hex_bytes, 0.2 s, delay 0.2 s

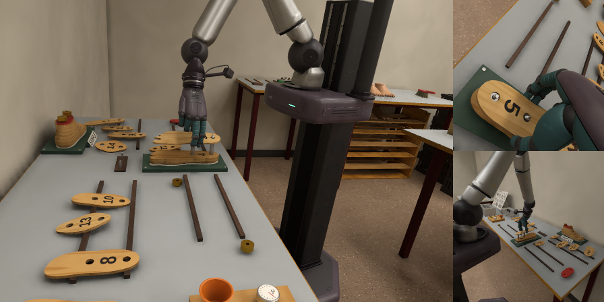R -64 290 856, -10 97 23, 23 25 -94, 52, tips 15 12 125, 23 79 125, 6 79 125, -10 42 56, -22 42 51. Base. Camera 378, 3 35 93, 100 -10 0

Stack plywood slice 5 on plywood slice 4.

80180181C6CC7FD80F9CD800800800800800800800800800800800800800800800800800800
